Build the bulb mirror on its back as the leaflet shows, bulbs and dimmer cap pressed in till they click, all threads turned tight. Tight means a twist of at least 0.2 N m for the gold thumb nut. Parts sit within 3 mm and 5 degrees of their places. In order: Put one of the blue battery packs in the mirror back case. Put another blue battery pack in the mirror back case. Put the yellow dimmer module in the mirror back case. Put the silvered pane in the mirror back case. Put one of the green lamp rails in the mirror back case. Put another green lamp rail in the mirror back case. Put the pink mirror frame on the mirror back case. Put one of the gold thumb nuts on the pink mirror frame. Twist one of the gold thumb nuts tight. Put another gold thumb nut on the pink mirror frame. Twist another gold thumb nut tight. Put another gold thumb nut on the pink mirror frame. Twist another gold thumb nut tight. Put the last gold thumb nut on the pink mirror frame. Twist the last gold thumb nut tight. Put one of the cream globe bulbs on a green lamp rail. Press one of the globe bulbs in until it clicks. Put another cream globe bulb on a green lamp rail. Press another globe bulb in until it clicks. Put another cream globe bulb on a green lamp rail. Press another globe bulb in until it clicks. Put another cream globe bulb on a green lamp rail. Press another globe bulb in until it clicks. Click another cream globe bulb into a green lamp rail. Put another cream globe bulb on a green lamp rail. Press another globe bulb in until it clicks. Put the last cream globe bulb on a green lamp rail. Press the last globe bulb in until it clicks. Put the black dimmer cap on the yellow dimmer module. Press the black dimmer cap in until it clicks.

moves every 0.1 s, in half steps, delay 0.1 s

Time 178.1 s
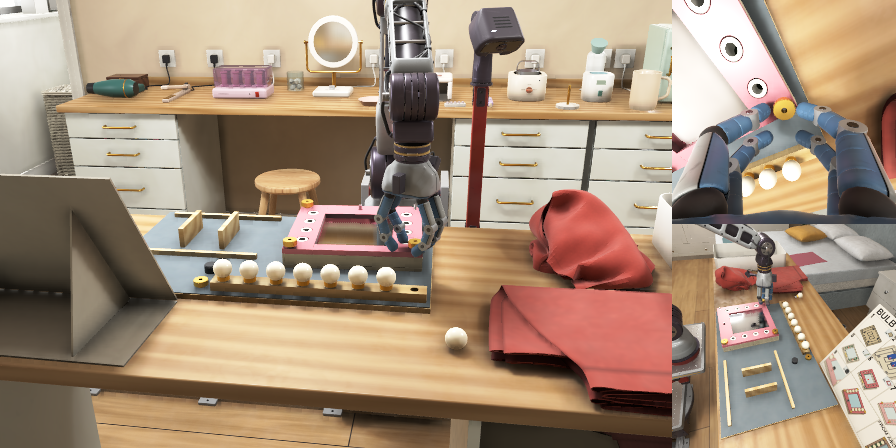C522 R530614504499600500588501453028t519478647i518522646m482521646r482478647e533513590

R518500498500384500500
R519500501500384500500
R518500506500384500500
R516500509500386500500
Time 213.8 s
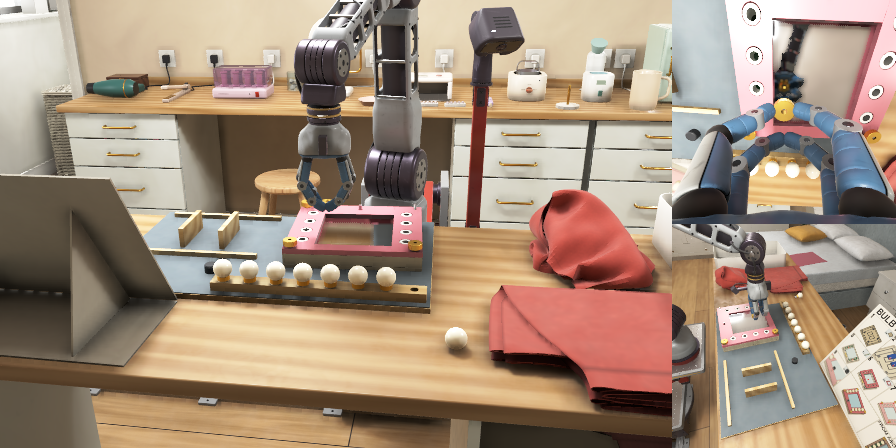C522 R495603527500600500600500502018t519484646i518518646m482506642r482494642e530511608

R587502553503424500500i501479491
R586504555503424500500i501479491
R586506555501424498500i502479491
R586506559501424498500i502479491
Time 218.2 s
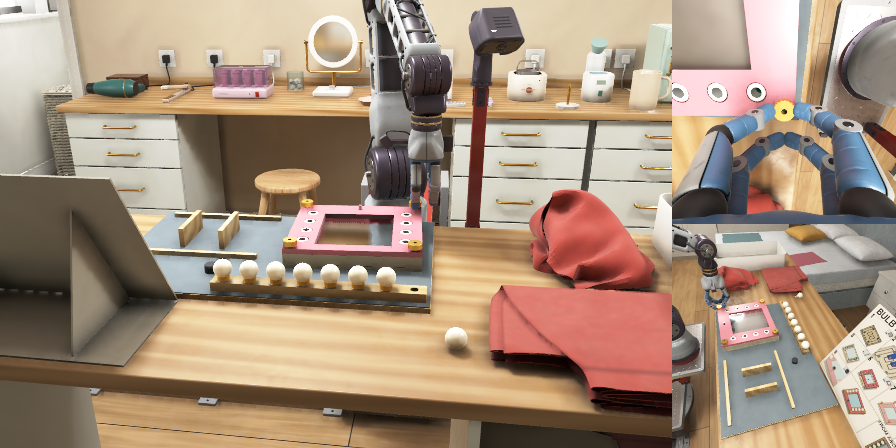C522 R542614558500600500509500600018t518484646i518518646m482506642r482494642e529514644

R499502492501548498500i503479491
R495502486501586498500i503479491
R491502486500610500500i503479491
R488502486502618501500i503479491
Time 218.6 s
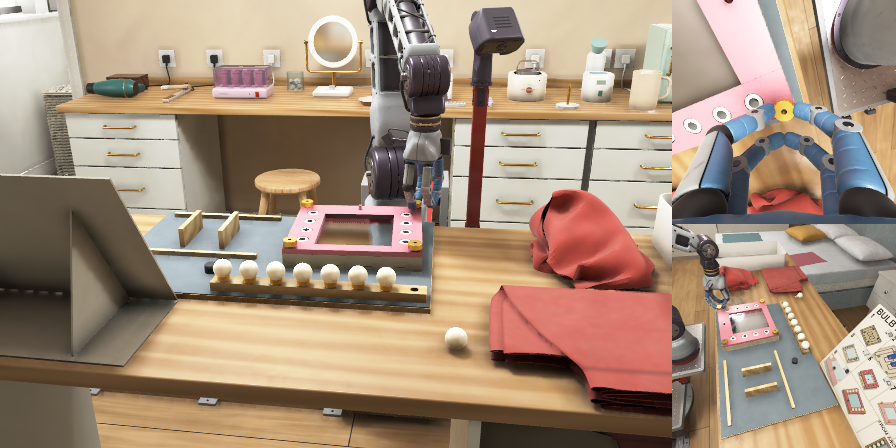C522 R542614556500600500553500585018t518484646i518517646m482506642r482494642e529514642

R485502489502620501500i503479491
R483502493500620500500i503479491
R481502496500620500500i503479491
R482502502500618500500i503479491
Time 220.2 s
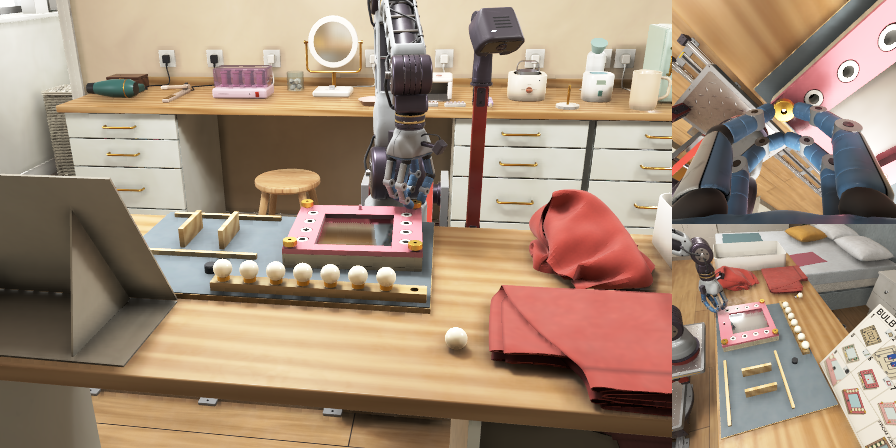C522 R535615562500600500420500440018t518484646i518517646m482506642r482494642e532516650

R516502504502612501500i504480492
R519502501500614500500i504480492
R518502498500614500500i504480492
R516502494501612498500i504479491
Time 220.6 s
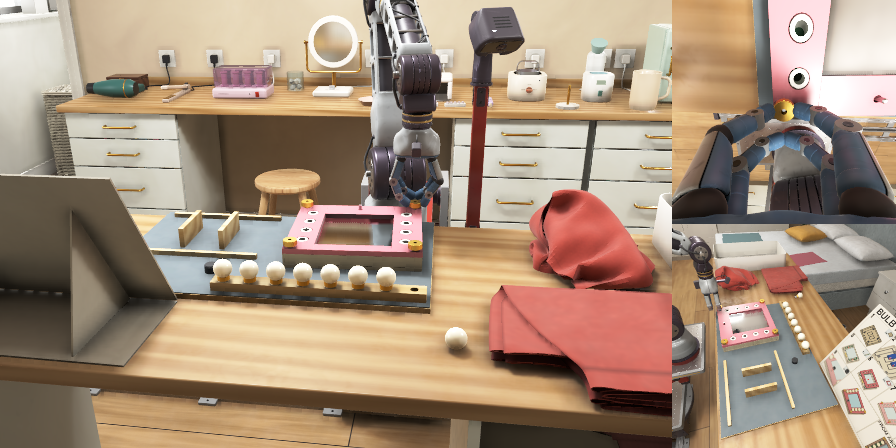C522 R539615563500600500402500520018t518484646i518517646m482506642r482494642e530517650

R514502491501612498500i504480491
R512502487502608501500i504480492
R509502487502596501500i504480492
R506502492500558500500i504480492
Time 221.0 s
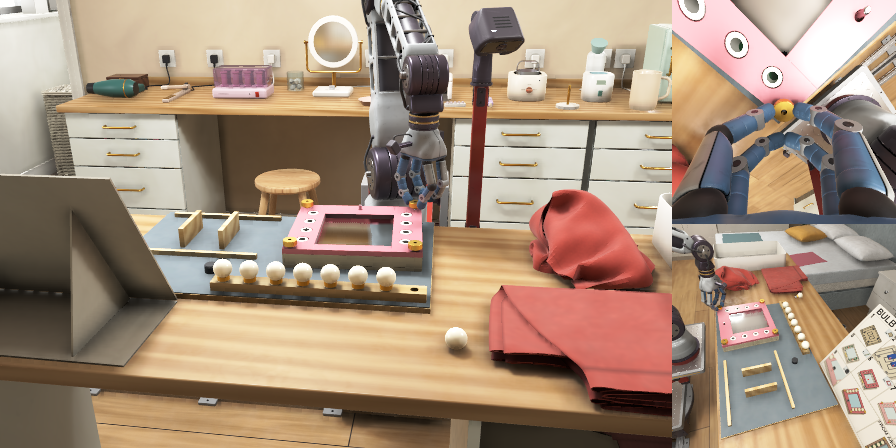C522 R542615560499600501453499589018t518484646i518517646m482506642r482494642e528515646

Ri504480492
Ri504480492
R500502500i504480492
Rt500510497i503485495m500494498r500506498
R500502500501494498500t500503499i501496499m500498499r500502499
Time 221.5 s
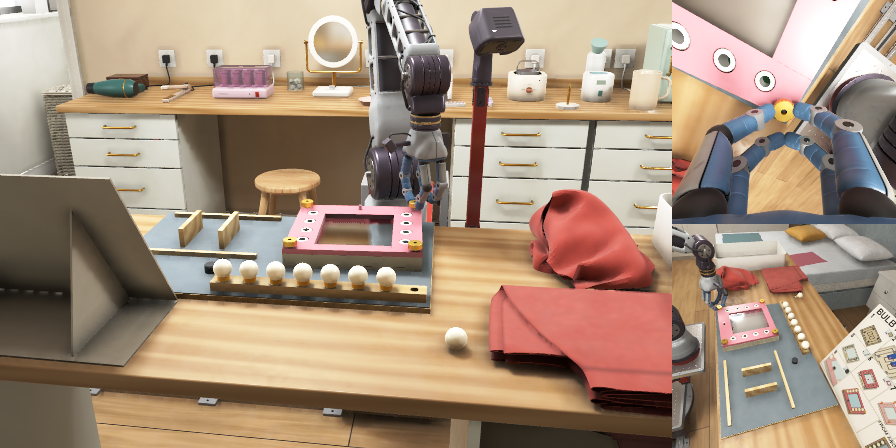C522 R542615560499600500462500592018t518484646i518517646m482506642r482494642e528515646

R499502502501478498500t500499500i500501500m500501500r500499500
R497502508500438500500
R491502513500402500500t500499500m500501500r500499500
R486500512500386500500t500499500i500500499m500501500r500499500
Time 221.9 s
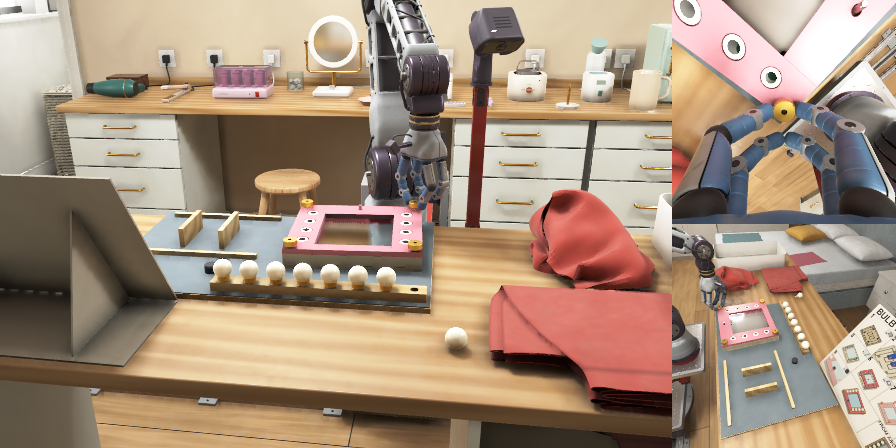C522 R541615562500600501428499569023t518481647i518520646m482508643r482493643e528516648

R486500509498384499500t500497500i500502500m500503500r500497500
R484500506498384499500t500496499i500504500m500504500r500496500
R482500502500384500500t500497499i500503500m500503500r500497500
R482500497500384500500t500499500m500506501r500494501
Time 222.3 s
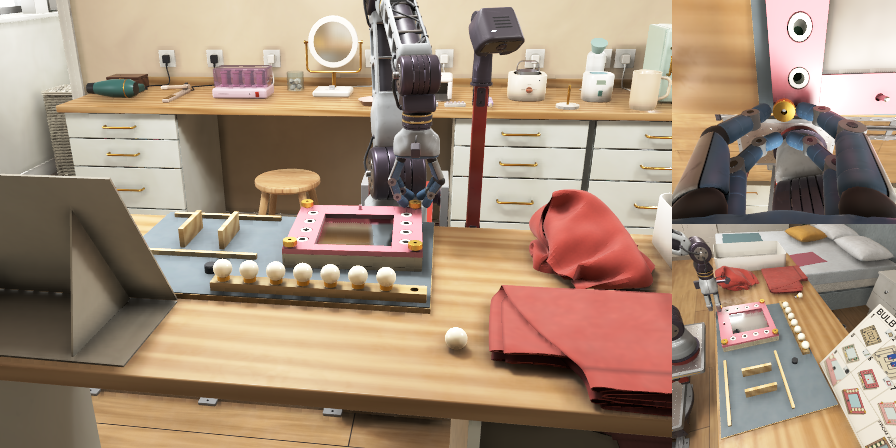C522 R537615563500600500400500490029t518478646i518522646m482511643r482489643e530516650

R483498493500384500500m500508502r500492502
R484498491500384500500i500499500m500508503r500491503
R487500488500384500500m500507503r500493503
R491500486500384500500
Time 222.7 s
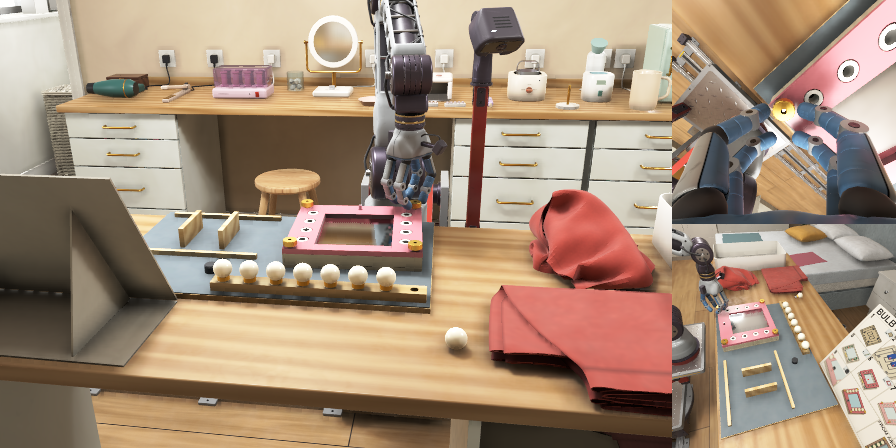C522 R534615562500600501434501425029t518478647i518522646m482518645r482482645e532516649

R494500484498384499500m500503501r500497501
R497500483498384499500
R500500483499384502500
R503500482499384502500
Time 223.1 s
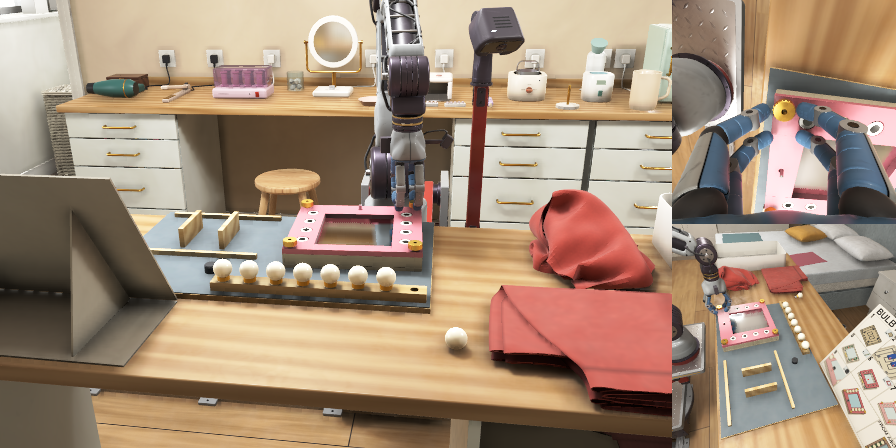C522 R533615558500600501525501403028t518478647i518522646m482522646r482478646e533515644

R509500484500384500500
R512500487500384500500
R514498488500384500500
R516498492498384499500
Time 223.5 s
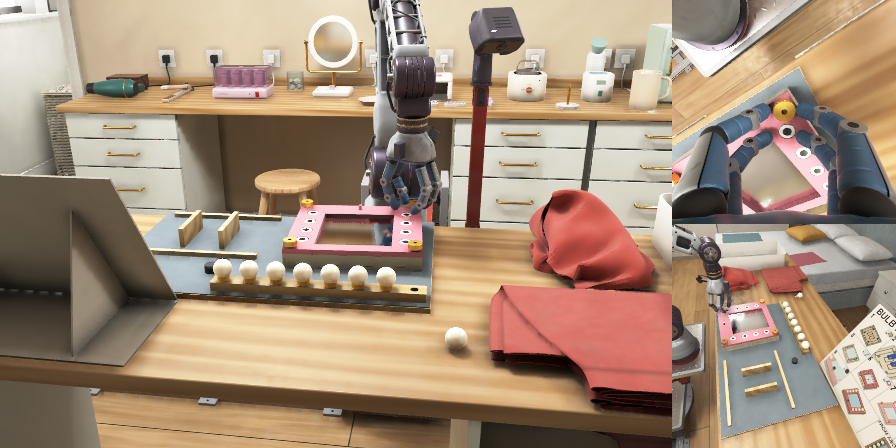C522 R535615555500600501585501447028t518478647i518522646m482522646r482478646e532514641

R518500496498384499500
R517500500500384500500
R518500503500384500500
R517500507500384500500
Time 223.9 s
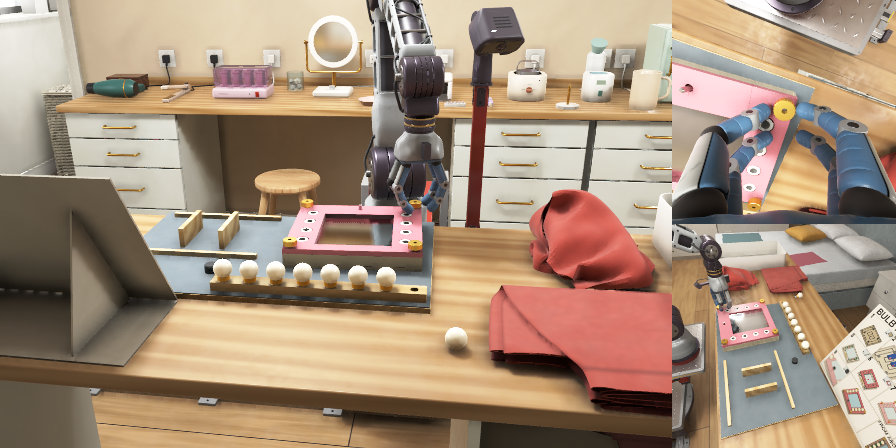C522 R539614554500600500595500530028t518478647i518522646m482522646r482478646e531513640

R513500512500386500500
R511500513500392500500
R508498513501406498500
R504498508501444498500
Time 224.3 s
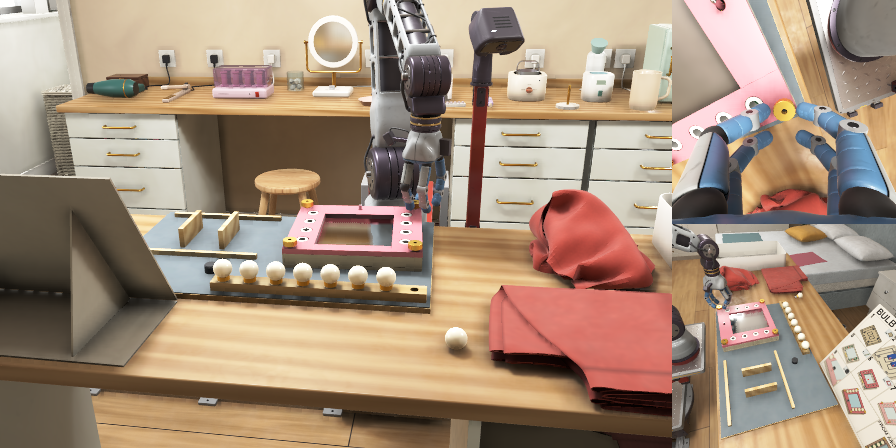C522 R542614556499600500543500590028t518478647i518522646m482522646r482478646e529514642

hold
R500502500500498500500
hold
R500500500t500502500i500499501m500498500r500502500
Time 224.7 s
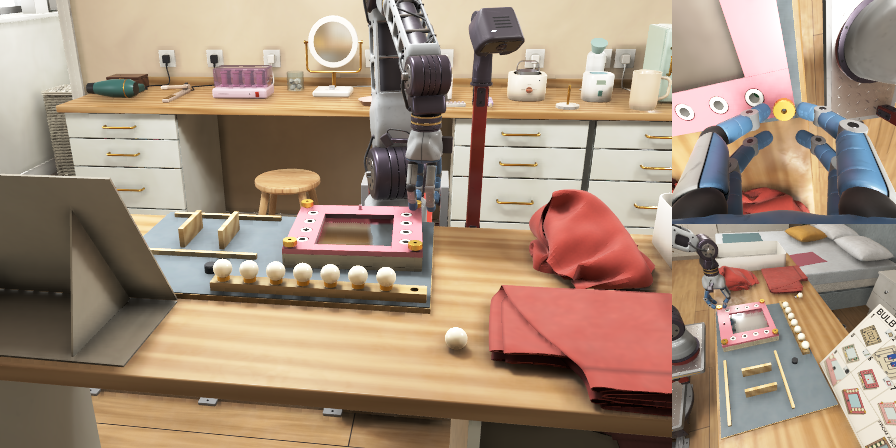C522 R542614557500600501528499596028t518478647i518522646m482522646r482478646e529514643

Rt500505500i500496501m500495500r500505500
R500500500500504500500t500505500
R501500498500510500500t500505500i500495500m500495500r500505500
R500500497500522500500t500501500i500497499m500499500r500501500
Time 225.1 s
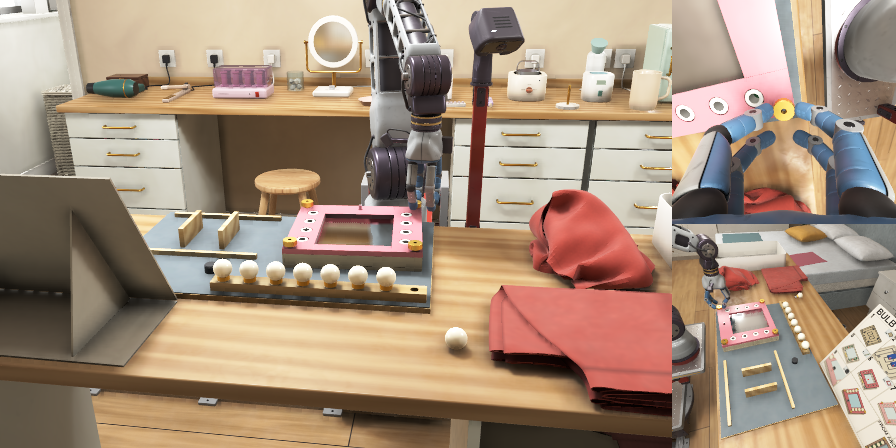C522 R542614557500600501530499595021t518482647i518519647m482518646r482482647e529514643

R496500492500560500500t500506497i500490496m500492497r500508497
R492500487500596500500t500512495i500483493m500486494r500514494
R488500486500612500500t500514494i500481492m500483492r500517492
R484500488500616500500
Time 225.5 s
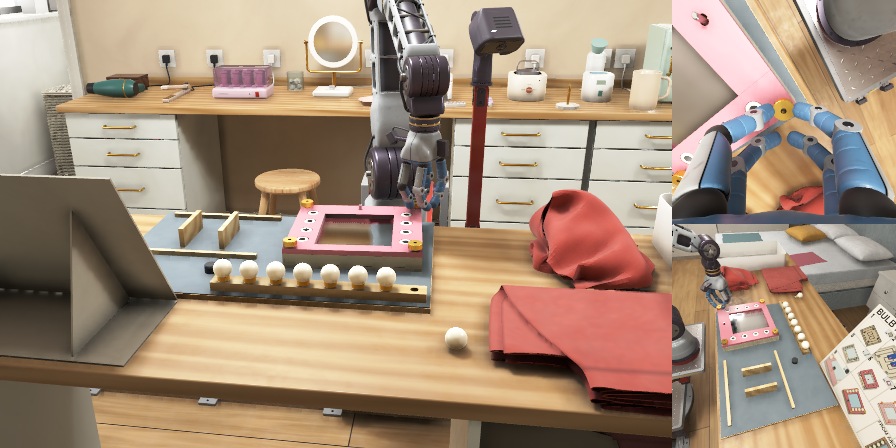C522 R541615555500600501580499560018t518483646i518517646m482506642r482493642e530514641

R481500492502616501500t500515495i500480492m500492497r500508497
R481500496502616501500
R481500499499616502500i500479492
R482500504499616502500
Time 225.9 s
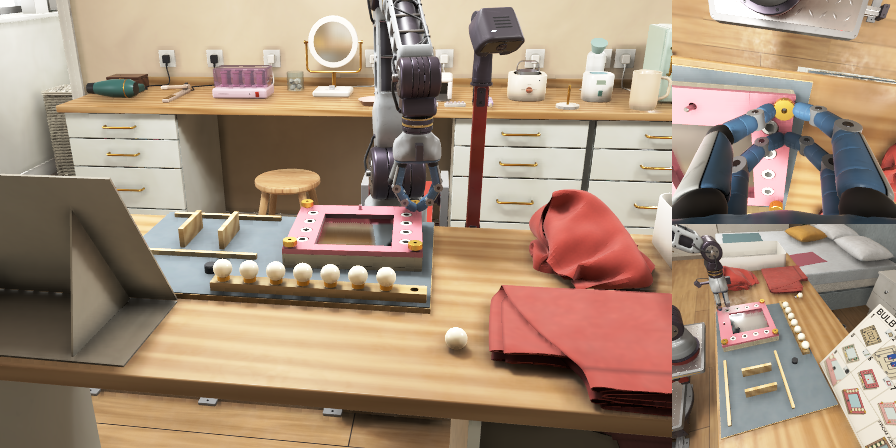C522 R537615554500600500597500478018t518484647i518518646m482506642r482494642e532513640

R483500507500616500500t500512494i500481492m500494497r500507497
R485500511500616500500t500511495i500482493m500495498r500505498
R488500513502616501500t500510496i500484494m500497499r500504499
R491500516502616501500
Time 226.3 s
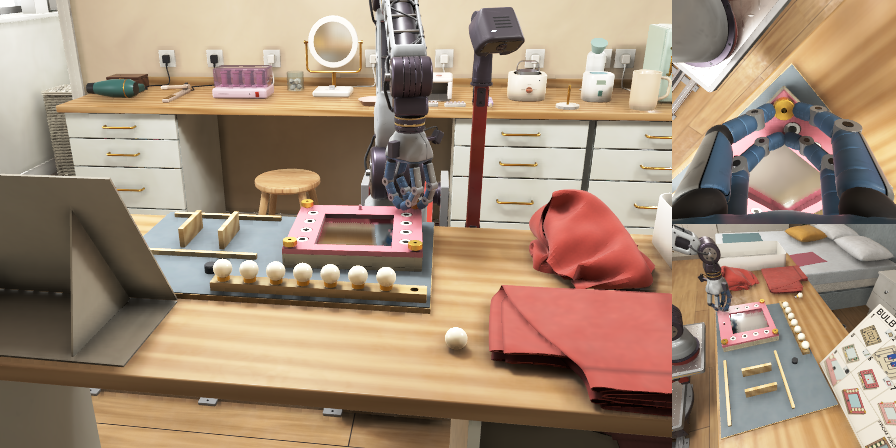C522 R534615556500600501546501411018t518484646i518517646m482506643r482494643e533514643

R494500518500614500500t500512496i500482494m500495498r500506498
R497500518500614500500t500513495
R502500518500616500500t500512495i500484494r500505498
R507500517502616501500i500485494m500496498r500504498
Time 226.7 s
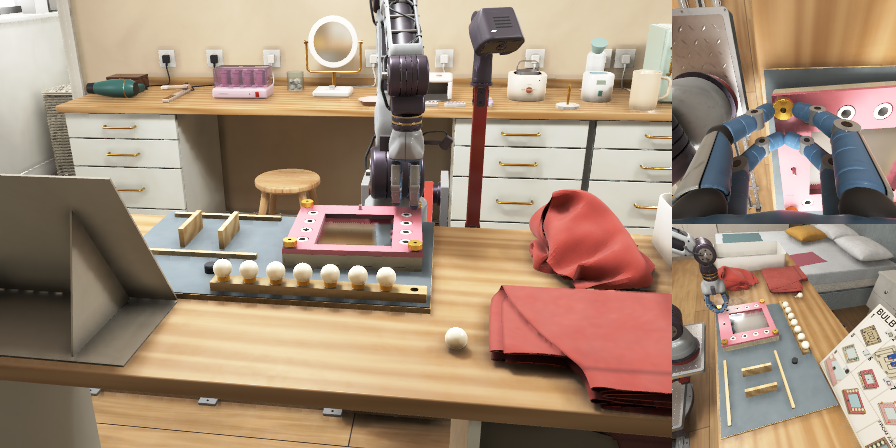C522 R533615560500600501474501403018t518483647i518516647m482506643r482494643e533515646

R510500517502616501500t500511496i500487495m500497499r500503499
R512500514500616500500m500498499r500502499
R515500511500616500500i500488495
R517500507500616500500t500511496i500488496
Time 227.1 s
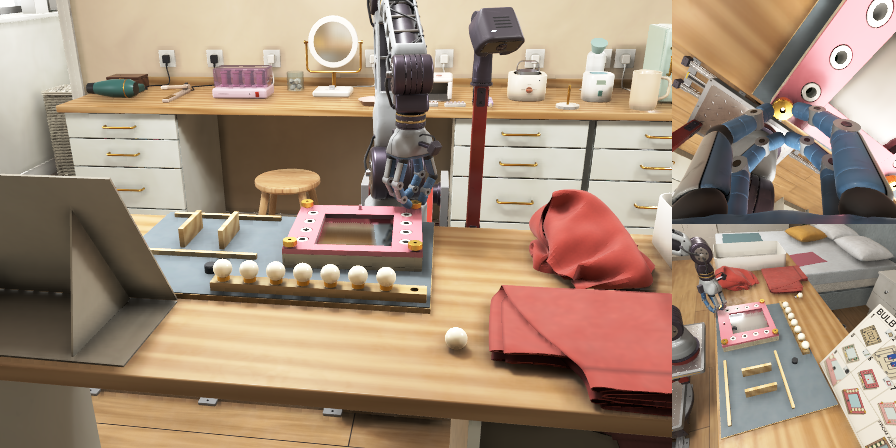C522 R536615563500600500410500457018t518482647i518516647m482507643r482494643e532516650

R518500503502616501500i500489496m500498499r500502499
R518500498502616501500
R519500494500616500500
R516502492500614500500
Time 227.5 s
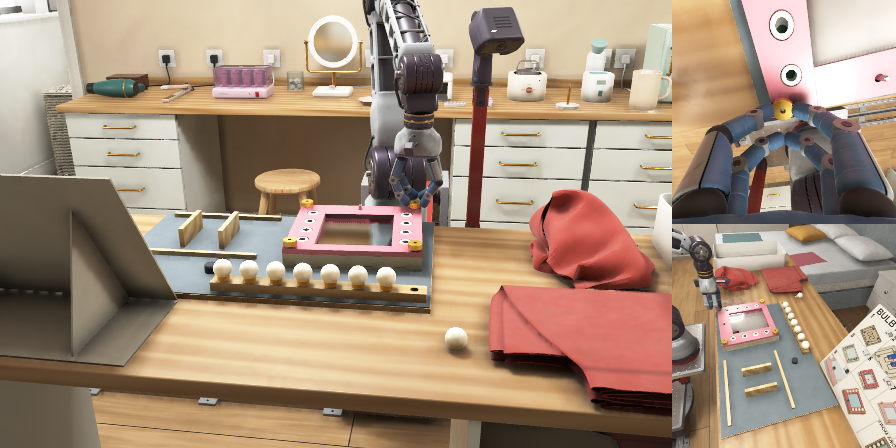C522 R540614563499600501409499540018t518482647i518516647m482507643r482493643e529516650

R513502489500610500500
R508500489500594500500
R505500494500556500500
hold
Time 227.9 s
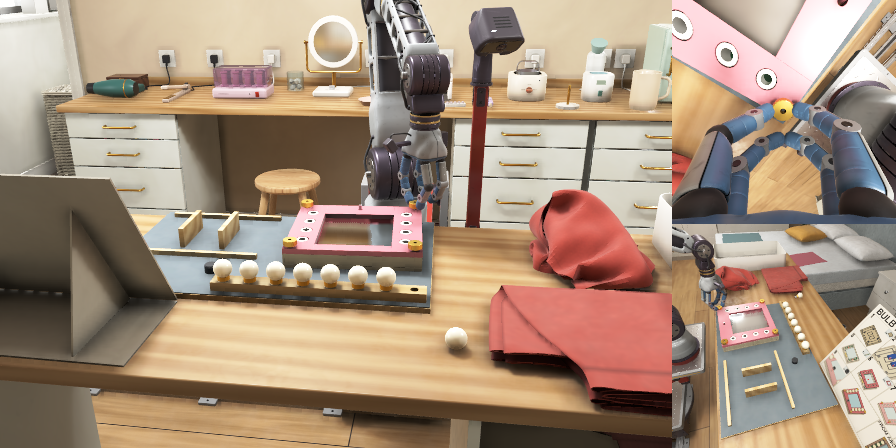C522 R542615560500600500461499592018t518483647i518517647m482507643r482493643e528515646

hold
R500500500t500510496i500489496
R500500500501494498500t500505498i500495498m500499499r500501499
R498500503500482500500t500499500i500499500m500501500r500499500
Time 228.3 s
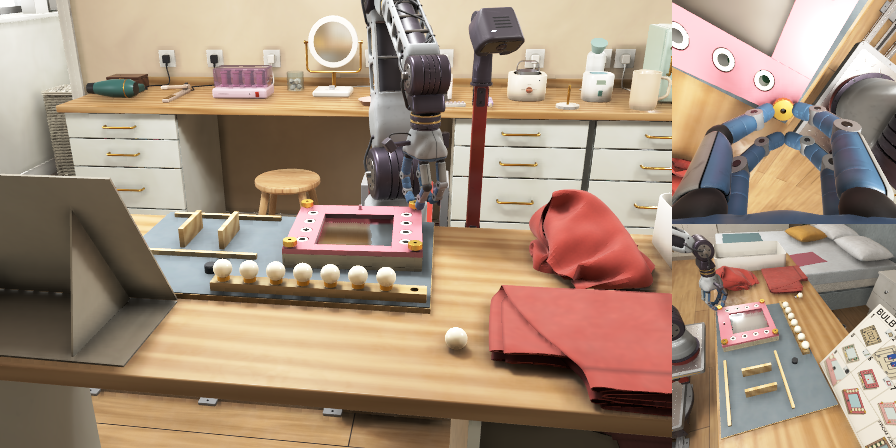C522 R542615560500600501460499592019t518483647i518517647m482507643r482493643e528515646

R494500508500444500500i500501500
R491500513500406500500t500499500m500501500r500499500
R486500512498390499500i500501500m500501500r500499500
R483500510498388499500t500499500i500501500m500502500r500498500
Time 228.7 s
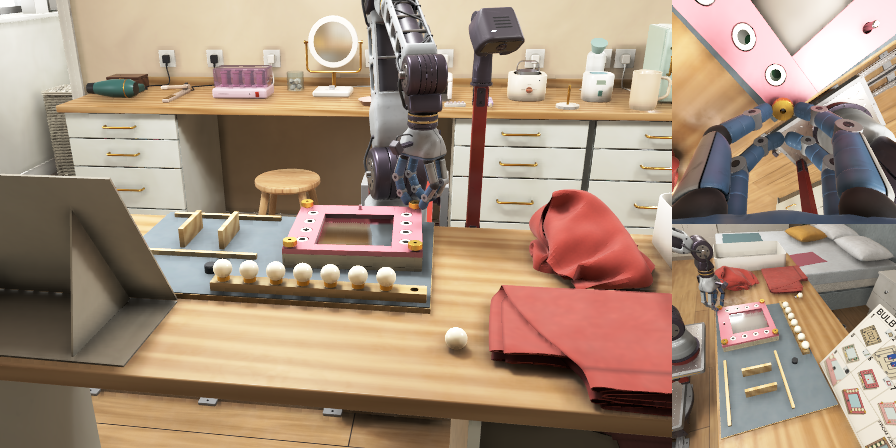C522 R541615562500600501422499563023t518480647i518519647m482508643r482492643e528516648

R484500506500388500500t500496500i500504500m500506501r500494501
R482500502500388500500t500496499m500510502r500490502
R481500499500388500500t500498500i500502500m500510503r500489503
R482500494500388500500t500501499m500508502
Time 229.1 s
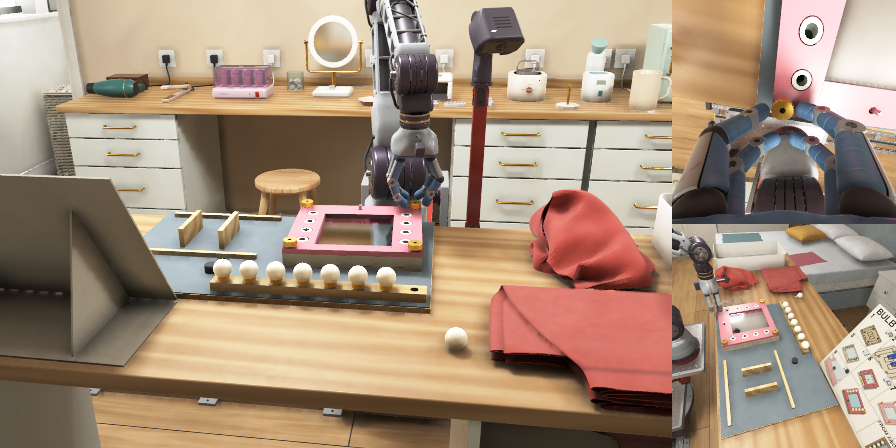C522 R536615563500600501403500475030t518476647i518522647m482516645r482484645e531517651

R484500491499386502500m500505502r500495502
R487500488500384500500t500501500m500503501r500497501
R489500485500382500500
R492502480498382499500
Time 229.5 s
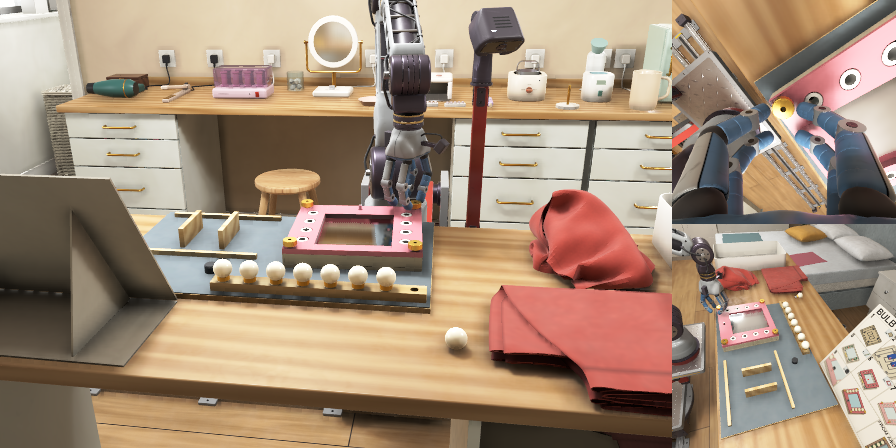C522 R534615561500600501446501416028t518478646i518522647m482521647r482479647e533516649

R497500480498382499500m500501500
R501500481500384500500
R504500481500384500500
R507500483500382500500
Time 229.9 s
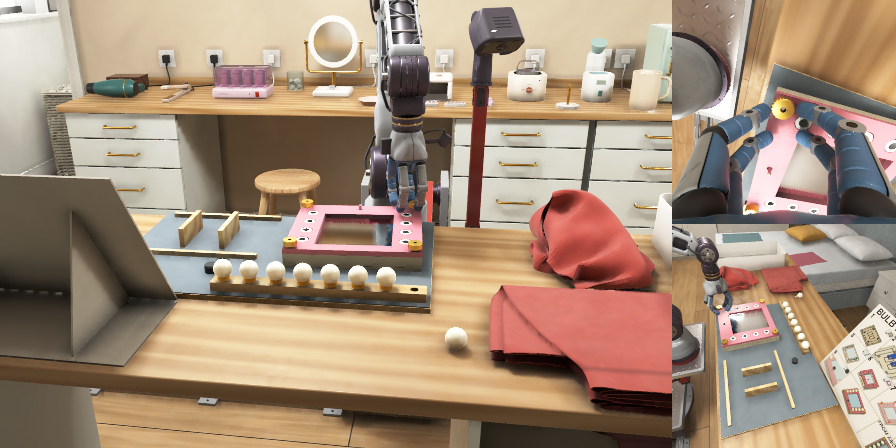C522 R533615556500600501540501408028t518478647i518522647m482522647r482479647e533514643

R512500487498382499500
R515500489498382499500
R519500491500382500500
R519500494500382500500
